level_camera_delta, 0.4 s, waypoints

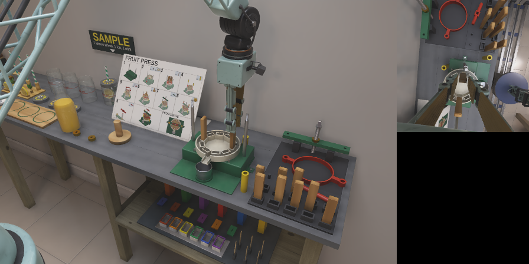R 110 561 883, 0 100 0, -47 0 -88, 34. Camera 737, -1 56 83, 100 2 0

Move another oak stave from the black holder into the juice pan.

R500489499500500499501
